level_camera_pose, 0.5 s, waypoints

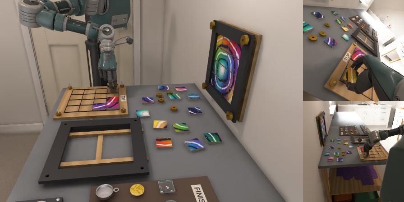R -164 406 949, 1 100 0, 15 0 -99, 44, tips 15 18 124, 24 76 125, 7 76 125, -10 43 56, -22 42 51. Base. Camera 452, 1 46 89, 100 -2 0
R459601487501600500515500401044t500500500i500500500m500500500r500500500l500500500 B500500500

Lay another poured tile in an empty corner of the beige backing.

R459606487501600500515500401030t500501500l501500500
